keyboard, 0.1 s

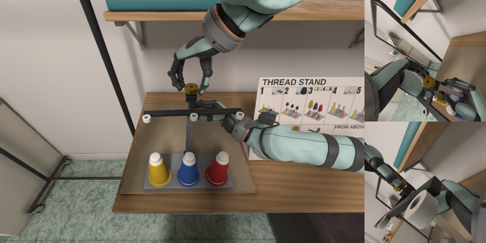R 24 241 279, -100 -5 -7, -7 0 100, 11, tips 13 26 105, 17 50 106, 4 51 105. L 19 172 277, 0 100 1, 88 0 -47, 35, tips 12 -15 105, 20 -63 106, 6 -63 106. Base. Head 0 31. Camera 1274, 0 71 71, 100 0 0

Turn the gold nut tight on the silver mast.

R> x11 L> x3 thumb 0 -4 0 index 0 2 0 middle 0 3 0
